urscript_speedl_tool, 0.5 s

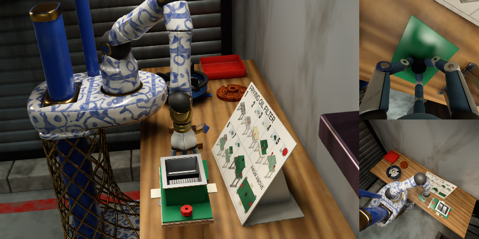R -35 901 1292, 1 100 1, 2 1 -100, 25, tips 0 -22 145, 18 10 145, -17 9 145. Base. Camera 939, -3 49 87, 100 6 0

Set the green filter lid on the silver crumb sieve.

speedl(in_tool([-0.062, 0.002, -0.201, -0.01, -0.01, 0.62]), a=5)
rq_move(238)
set_thumb([0.000, 0.015, -0.010])
set_index([-0.014, -0.010, -0.016])
set_middle([0.016, -0.008, -0.016])
set_base([0.000, 0.000, 0.000])
